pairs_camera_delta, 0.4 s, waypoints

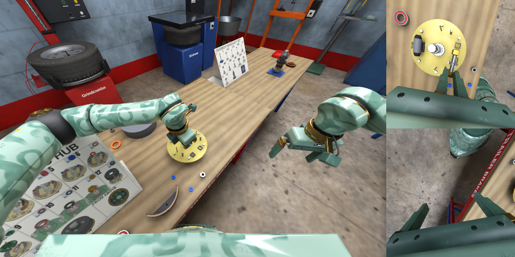R 329 94 433, 0 65 76, -99 -10 8, 110. L -31 61 520, 13 53 84, 68 57 -47, 13. Base. Head 0 50. Camera 583, 0 -64 -77

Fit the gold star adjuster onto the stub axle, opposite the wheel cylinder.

R: position x=+0 y=+0 z=+0 | L: position x=+31 y=+34 z=+50 rotation rx=+0.6 ry=-2.0 rz=-3.5 grip=-13 | base forward=+0 left=+0 turn_left=+0.0
